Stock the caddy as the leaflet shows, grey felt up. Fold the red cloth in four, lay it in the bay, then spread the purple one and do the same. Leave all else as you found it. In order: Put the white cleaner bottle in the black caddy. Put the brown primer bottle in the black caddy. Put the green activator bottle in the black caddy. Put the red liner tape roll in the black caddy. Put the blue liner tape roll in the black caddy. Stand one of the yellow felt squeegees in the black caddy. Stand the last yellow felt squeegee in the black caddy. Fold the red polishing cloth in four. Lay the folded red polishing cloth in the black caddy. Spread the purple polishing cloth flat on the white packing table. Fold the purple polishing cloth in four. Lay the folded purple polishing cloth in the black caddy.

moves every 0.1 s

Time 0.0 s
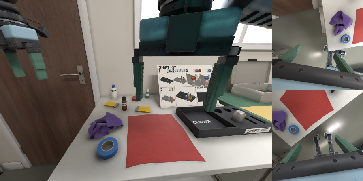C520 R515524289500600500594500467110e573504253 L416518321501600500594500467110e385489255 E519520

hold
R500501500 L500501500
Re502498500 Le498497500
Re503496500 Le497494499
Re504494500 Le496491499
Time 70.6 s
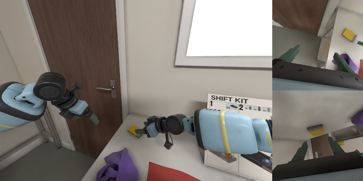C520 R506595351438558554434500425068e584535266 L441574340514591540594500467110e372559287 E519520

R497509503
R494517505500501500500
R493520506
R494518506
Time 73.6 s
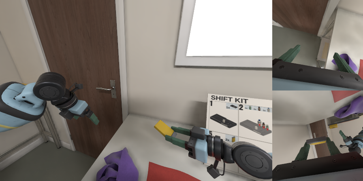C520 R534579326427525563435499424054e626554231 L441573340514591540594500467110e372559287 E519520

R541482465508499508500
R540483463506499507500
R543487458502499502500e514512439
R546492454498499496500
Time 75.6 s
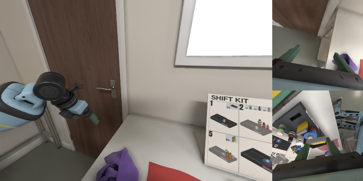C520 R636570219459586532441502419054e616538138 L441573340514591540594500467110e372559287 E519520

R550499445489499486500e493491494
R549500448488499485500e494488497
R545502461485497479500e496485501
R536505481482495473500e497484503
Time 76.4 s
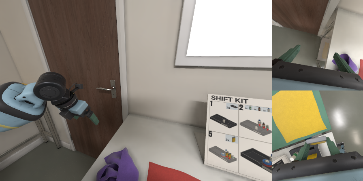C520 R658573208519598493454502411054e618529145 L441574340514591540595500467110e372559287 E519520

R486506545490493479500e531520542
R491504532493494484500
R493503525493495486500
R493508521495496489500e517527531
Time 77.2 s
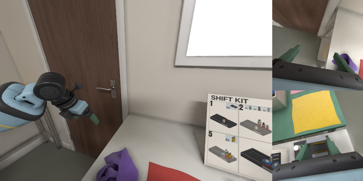C520 R650581232554582480466500406054e633544167 L441574340514591540595500467110e372559287 E519520

hold
hold
R501503501
R501507501500499500500e499494498
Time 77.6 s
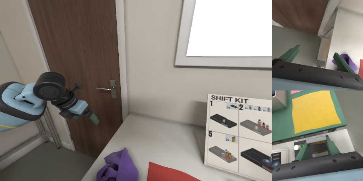C520 R650581232554582481466500406054e633545167 L441573340514591540595500467110e372559287 E519520

R500511501e498489497
R500511500e498490497
R500514501e498489499
R500515501e498487500
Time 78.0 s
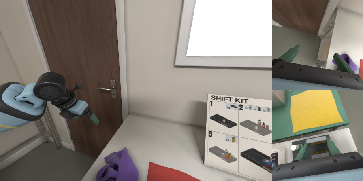C520 R650587233554582481467500406054e632540167 L441574340514591540595500467110e372559287 E519520

R499515500e498490502
R500512500e499494501
R500508500e499494501
R500504500501500500514e498492501
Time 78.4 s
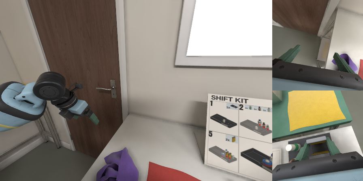C520 R650592233554582481467500406054e632537167 L441573340514591540595500467110e372559287 E519520

Re499496500
R500500500500500500500
hold
hold
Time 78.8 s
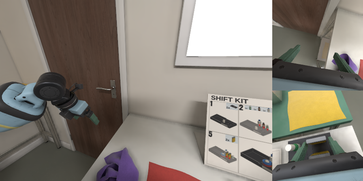C520 R650593233554582482467501406068e631536167 L441574340514591540594500467110e372559287 E519520

hold
R496485501e496483501
R491470502e490463504
R489457503e486457503
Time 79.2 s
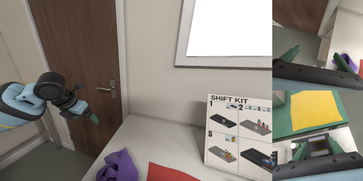C520 R648584233555582481467500406068e629529168 L441574340514591540595500467110e372559287 E519520

R490452503e482457502
R494457502e481461500
R496466501e485473500
R498481501
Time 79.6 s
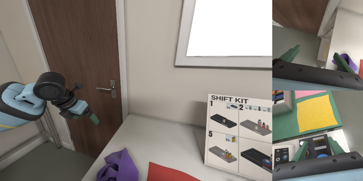C520 R645567234555582482467501406068e622513168 L441573340514591540595500467110e372559287 E519520

R500494500
R501500500
hold
B499500499
B492501490
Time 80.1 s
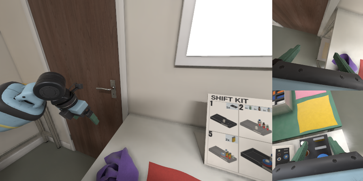C520 R645567234554582482467501406068e622512168 L441573340514591540594500467110e372559287 E519520

B480503474
B467505457
B456506444
B451507437
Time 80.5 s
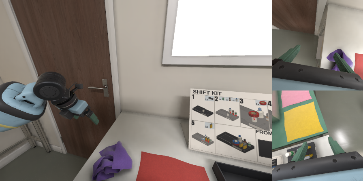C520 R645567234554582481467500406068e622512167 L441573340514591540594500467110e372559287 E519520

B451507436
B455507442
B464505452
B476503469
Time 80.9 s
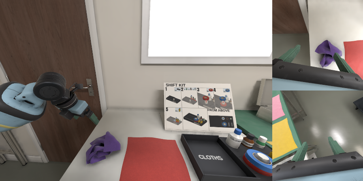C520 R646567234554582482467501406068e622513168 L441573340514591540595500467110e372560288 E519520

B490501487
hold
hold
hold
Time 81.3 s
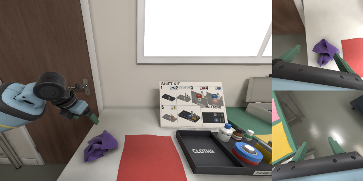C520 R645567234554582482467501406068e622512168 L441573340514591540595500467110e372559287 E519520

hold
hold
hold
hold
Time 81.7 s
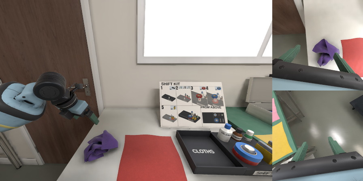C520 R645567234554582482467501406068e622512168 L441573340514591540595500467110e372559287 E519520

E498509
E493531
E487560
E482580
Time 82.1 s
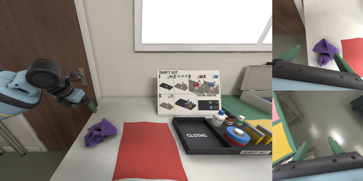C529 R645563239555582483470501405068e624509172 L437570338512591540596500470110e370556283 E517529

E482580
E487558
hold
hold
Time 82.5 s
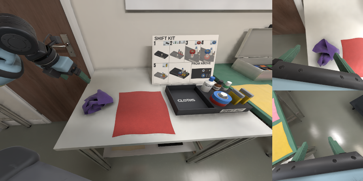C543 R644558248556582486475501403068e626503180 L431564336510591541597500476110e367550278 E514543

hold
hold
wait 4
R501501500501501501500
R501502499502501502500
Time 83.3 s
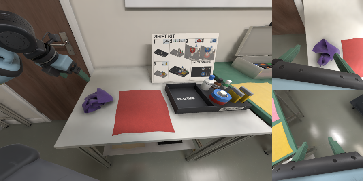C543 R644558249555582487475501403068e627503180 L431564336510591541597500476110e367550278 E514543

R502503498502502502500
R502504498503503503500e505511494
R502505499505503505500e507517493
R503506499505503506500e507519492
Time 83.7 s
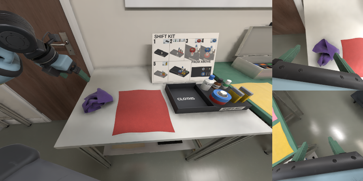C543 R645560248549586490471505405068e629508178 L431564336510591541597500476110e367550278 E514543

R502508499505503506500e507520493
R501510501506504507500e508523493
R500510504507504508500e509526495
R498511507507503509500e509527497
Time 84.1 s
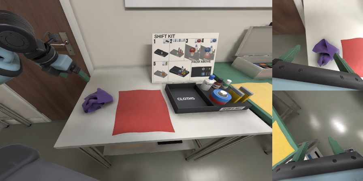C543 R646564249539592496465511407068e632518175 L431564336510591541597500476110e367550278 E514543

R496512510508502510500e509530500
R494512513508501510500e509532504
R492511517507500510500e509532508
R489510521507499510500e509533514
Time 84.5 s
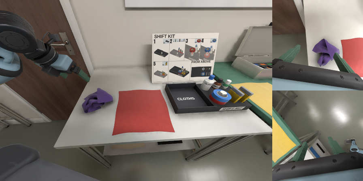C543 R643569255525597506462515409068e636531176 L431564336510591541597500476110e367550278 E514543

R485508526507499510500e508532518
R481506530507497510500e507530524
R475507532506496511500e506527528 Le500500501
R467506536505494512500e505523533
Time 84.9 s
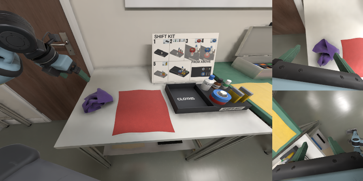C543 R635572266511598515462518409068e639544186 L431564336510591541597500476110e367550278 E514543

R456505541504492513500e503521541
R448504541502491513500e500516547
R442502538500491511500e497512549
R438498535499490509500e493505553
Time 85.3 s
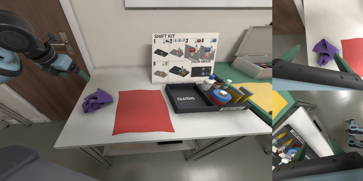C543 R610573285489598517472514405068e639551206 L431564336510591541597500476110e367550278 E514543

R437494531498489508500e490499552
R438491526498489505500e487492551
R441490520497490502500e485487547
R444488515497491500500e482482545
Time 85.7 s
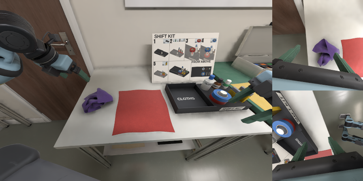C543 R584569296481598511487508401068e633549228 L431564336510591541597500476110e367551278 E514543

R448487511497491498500e481479540
R453489507497492497500e481477534
R458490504497493496500e480475530
R464491501497494494500e480475526
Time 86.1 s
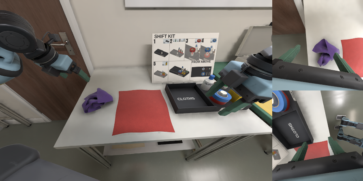C543 R566565298484599505498504400068e625538244 L431564336510591541597500476110e367550278 E514543

R469492500498495494500e480476522 Le500500500
R473493499499496494500e480478519
R478495498499497494500e483479514
R482496498499498494500e485481511
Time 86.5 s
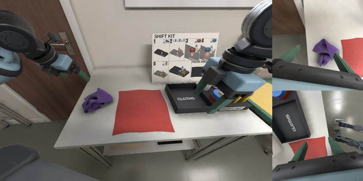C543 R553562298495600501504501400068e617529253 L431564336510591541597500476110e367550278 E514543

R486497498499499495500e486486510
R490498499499499497500e491491506
R494498499500499498500e494492503
hold
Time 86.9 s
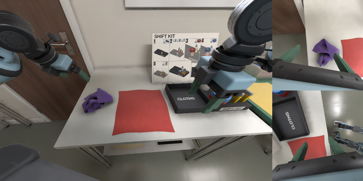C543 R550561297500600500506500400068e612524255 L431564336510591541597500476110e367550278 E514543

R499500500
hold
R500500500
hold
R498503502500500500468 L503501499499502500460
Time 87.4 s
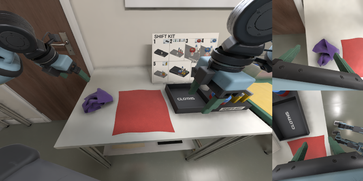C543 R549561297500600500506500400068e612524256 L431564336510591541597500476110e367550278 E514543

R493512511e492494505 L513506496497509501460
R487524521499501500500e484497513 L525513492495518503460
R480534531500502500500 L538519488492528505460
R476542537500502500500 L546523485490534506462
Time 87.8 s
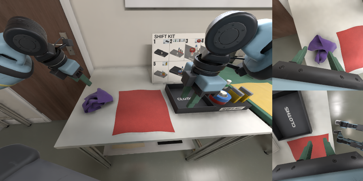C543 R544570306500600500505500400036e606524261 L441569333516594531588501452060e372553284 E514543

R475545539500502500500 L549525484489537508500e533510531
R477542535 L549524484491538509500e535501530
R484535525501501500500 L549524483493538510500e537493529
R491525514 L548524484494537511500e540488528
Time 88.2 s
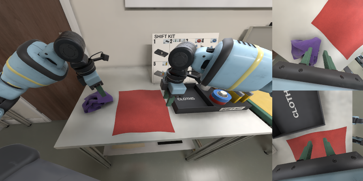C543 R536586319500600499503499400036e594533271 L460579326515598511554501416036e387554296 E514543

R497513505 L545523485495536511500e543488526
L540521488497532510500e542488522
R500500500 L525520492498521507500e528495513
L512516496499510503500
